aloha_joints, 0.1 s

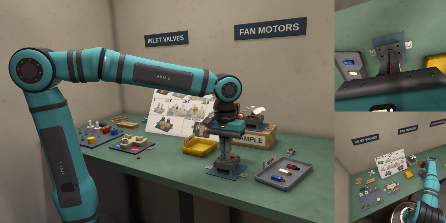R joints 44 -12 117 0 75 -50, 389 -321 59, -1 0 -100, -10 99 0, 4. Camera -300 -704 411, 72 65 -24, 66 -75 -7
[0.774, -0.215, 2.046, -0.001, 1.315, -0.876, 0.04]

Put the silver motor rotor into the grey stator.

[0.772, -0.214, 2.047, -0.002, 1.314, -0.874, 0.22]
